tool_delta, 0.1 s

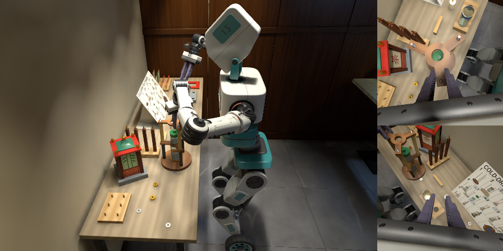R -52 692 1534, -38 87 -33, -66 0 75, 28. L -80 771 1145, -12 97 23, 89 0 45, 25. Base. Camera 1060, -2 56 83, 100 3 0

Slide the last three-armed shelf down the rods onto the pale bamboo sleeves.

R500500500 L499500503500500500515 B500500500
